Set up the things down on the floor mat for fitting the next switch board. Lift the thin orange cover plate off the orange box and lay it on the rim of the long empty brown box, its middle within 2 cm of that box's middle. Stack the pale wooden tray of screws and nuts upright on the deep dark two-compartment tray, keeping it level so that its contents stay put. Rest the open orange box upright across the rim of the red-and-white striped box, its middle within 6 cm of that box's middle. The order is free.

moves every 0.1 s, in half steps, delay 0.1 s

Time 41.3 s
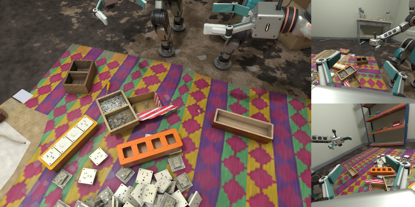C553 R476592415557509418418504443144e476532522 L538577384406513532534514593144e644535426

hold
R501508504e489500506 L501510504e509502493
R504528511502500498500e473508514 L502528511502500498500e523512485
R505550517504500499500e463518516 L506552513504500499500e534526477
R504564515504500499500e462530512 L504566511504500499500e533538473
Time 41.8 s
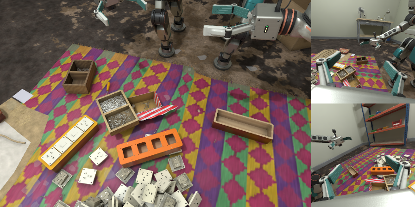C553 R477594416557509418418504443144e474532522 L539580385406514532534513593144e645536426

R501566506e464538500 L503566505e527544470
R499556496e468542495 L498556498e523544471
R497546491498500502500e473542494 L497544491498500502500e521542471
R494530485496500501500e476538498 L496530487496500501500e523540471
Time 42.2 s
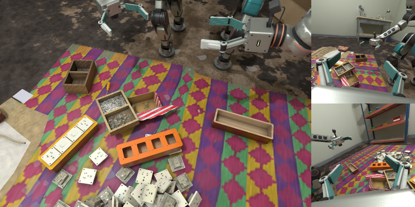C553 R477605417557510419418506443144e468538523 L539591386406514533534512593144e650542421

R493512483e478526499 L494512485496500501500e519524473
R494502485e486514498 L496500487
Re494502497
hold
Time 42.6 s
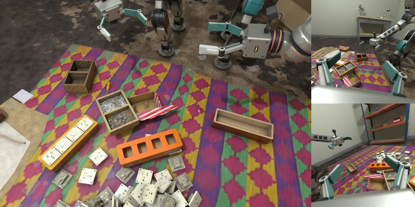C553 R476608414557509419418504443144e464543523 L538593384406514532534514593144e653547416

hold
R502502502500500500500
R502502502
R494506499502502502460 L507506497500498498460
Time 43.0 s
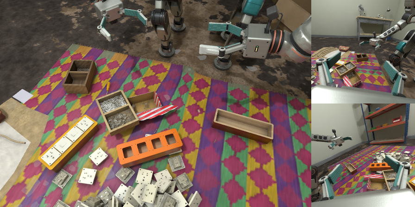C553 R476608414557509419418504443144e464543523 L538593384406514532534514593144e653547416

R485516492505508505460 L516514488499492494500
R471532481511514508460 L530526476498486488500
R456546469517520511460 L544538466499478482500
R441560462522526514460 L557550458500474476500
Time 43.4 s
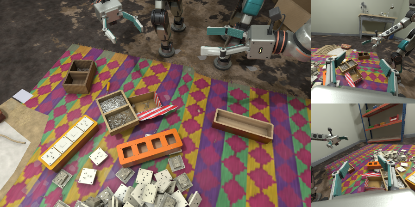C553 R473611413553513416415504447098e465543522 L541596381406518527530513594106e655546417

R434566459526530516460 L566556452500470472500
R433572463528530517481 L569558450500468472500
R432576467530530515500 L572558453501466470500
R435580478532530513500 L572558457503466470500
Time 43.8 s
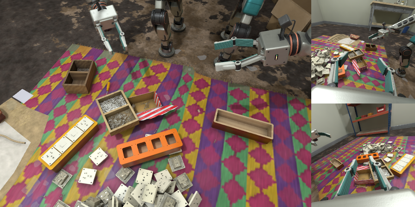C553 R462622406537529412408503462044e466545519 L552605373406533511515509598104e662543420

R439584488534530514500 L575558461505466470500
R441588501536528514500 L575558463504466472500
R446592512537526512500 L576558467506466473500
R449596528539524510500 L575558471507466471500
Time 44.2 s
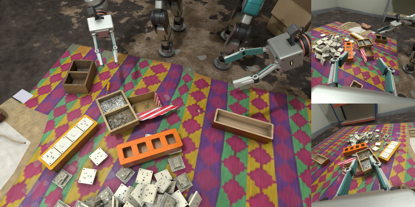C553 R452636404520549415402502478044e465547516 L565615367413548494497506600104e669539424

R455600541539522508500 L577558474509466471500
R459602554539520508500 L578558478511466471500
R465604567540518506500 L580558482510466473500
R472600575538514504500e423488472 L579556484512466474500
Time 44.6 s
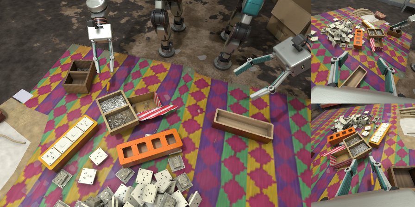C553 R445653411507567426400501491044e459547513 L578625362424563481478503597104e675535424

R477596579536512504500 L577554486512468476500
R480584576532510503500 L569546489511472480500
R482568564526508502500 L558538491509476483500
R485548544518504501500 L539526494506484487500
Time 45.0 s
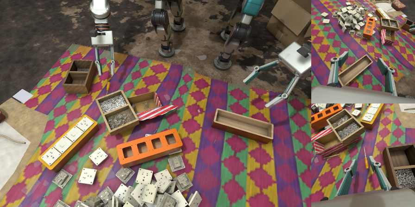C553 R441668423501580440400500498044e448545508 L590633360437573473461500592104e678533424

hold
R498512510
R500504502502500500500
hold
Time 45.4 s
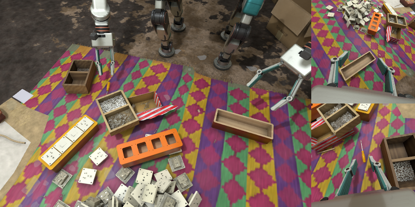C553 R440673427500584445400500499044e444544504 L594636359442577472456500590104e677534427

hold
hold
R498518489
R497536483500502500500
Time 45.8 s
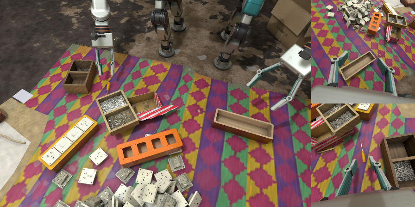C553 R440673427500584445400500499044e443544503 L594636359442577472456500590104e677534427

R499556478500504500500
R503566482502504500500 L500502500
R505560483502504500500
R508548485
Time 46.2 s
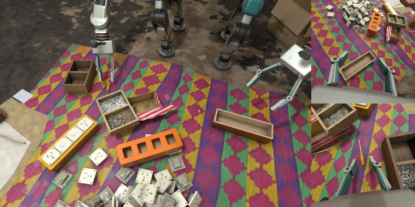C553 R439682424500584445400500501044e458552496 L594636359442577472456500590104e677534427

R508530489
hold
hold
hold
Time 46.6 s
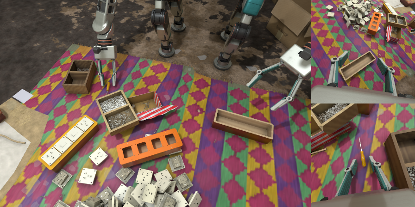C553 R440686422499584446400500501044e464554483 L594636359442577472456500590104e676534427

hold
R500504500500500500490
R500504500500500500490
R500504500500500500490
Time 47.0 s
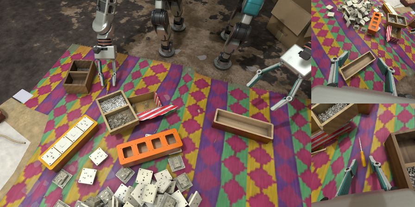C553 R440686422499584446400500501044e464554483 L594636359442577472456500590104e677534427

R498504500500500500490
R494494499502500500490
R496482499502500500490
R496462497500500502476
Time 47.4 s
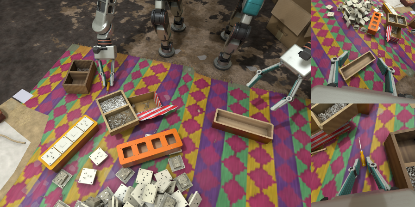C553 R440686422499584446400500501024e463554483 L594636360442577472456500590104e676534427

R501448496
R504452499
R507458495498500498500
R508470501e413466515
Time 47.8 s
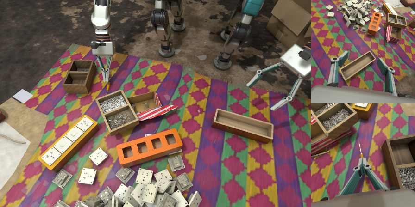C553 R439679422498584446400499501000e456551495 L594636359442577472456500590104e677534427

R504480501e433474504
Re462484500
R504496503
hold
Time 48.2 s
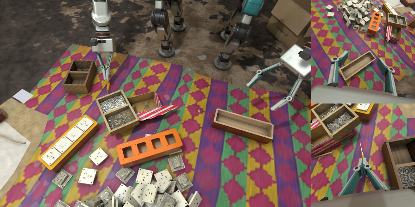C553 R440676422499584446400500502000e444547497 L594636359442577472456500590104e677534427

hold
R500500502500500500536
hold
hold
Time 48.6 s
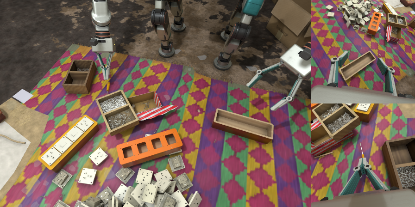C553 R440676422499584446400500502000e444546497 L594636359442577472456500590104e677534427

hold
hold
R501504494e524510500
R499514494e561522499
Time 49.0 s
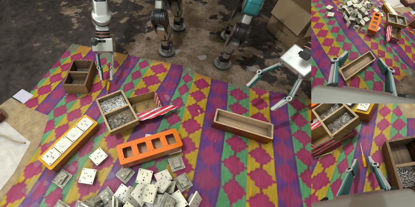C553 R440676422499584446400500502036e444547497 L594636359442577472456500590104e677534427

R500524498502498500500e580530490
R499536504e581532472
R500544502502498500500e572530444
R500548498502498500500e557526424
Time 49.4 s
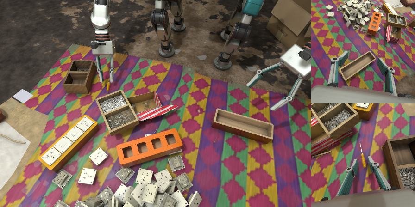C553 R439680421500584446400500501036e455551496 L594636359442577472456500590104e676534427

R503544496e539518417
R507532497502498500500e523510433
hold
hold
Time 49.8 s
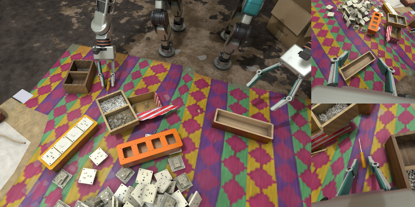C553 R440686421500584446400500500036e462554483 L594636359442577472456500590104e676534427

hold
hold
R502504500502500500490
R502504500502500500490
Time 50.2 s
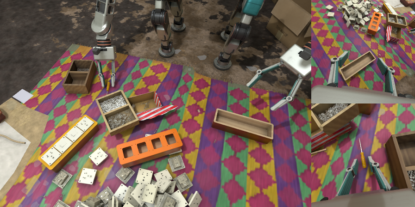C553 R440686421500585447400500500036e463554482 L594636359442577472456500590104e677534427

R502504500500500500490
hold
R500504500500500500474
hold
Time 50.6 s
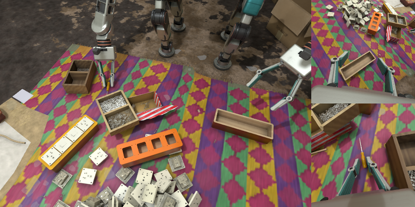C553 R440687421500585447400500499026e463554482 L594636360442577472456500590104e677534427

hold
hold
hold
hold
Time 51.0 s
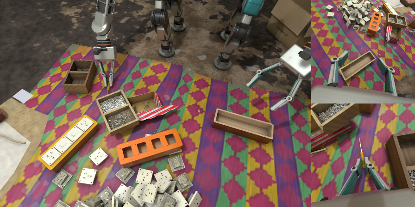C553 R440687421500585447400500499011e463554482 L594636359442577472456500590104e677534427

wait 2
R494492499
R494478499
R494460497
R502448498500500500500
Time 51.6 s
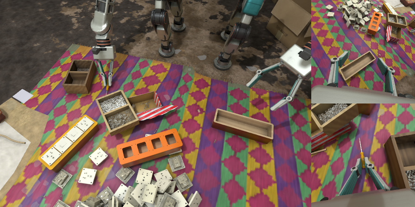C553 R439685421500585447400500500011e462554484 L594636359442577472456500590104e677534427

R508448499e422466571
R510454502498500498500e443472554
R508468501e474484536
hold
